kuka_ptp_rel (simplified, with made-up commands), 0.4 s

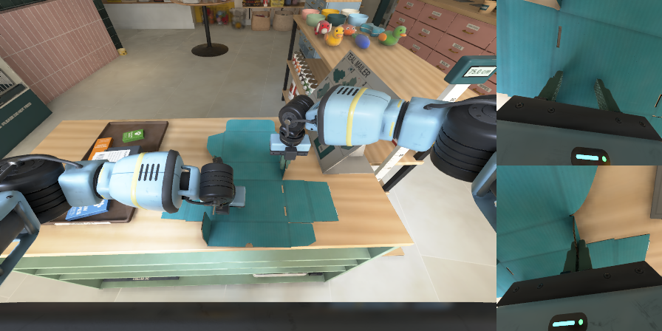R joints 118 19 -110 72 -84 70 -127, 597 -121 56, 2 0 -100, -2 -100 0, 2. L joints 101 25 -97 108 -127 80 -94, 473 63 17, 29 -2 -96, -5 -100 0, 60. Torso joints 390. Base. Head 0 50. Camera 194 0 539, 64 0 -77, 0 -100 0

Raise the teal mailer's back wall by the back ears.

R: PTP_REL {A1 4.58, A2 4.60, A3 -6.49, A4 18.89, A5 -19.48, A6 -9.30, A7 21.81}
R: GRIP(0.0)
L: PTP_REL {A1 2.68, A2 2.60, A3 2.43, A4 0.28, A5 7.96, A6 1.84, A7 -4.48}
SET_torso({t1 2.0})
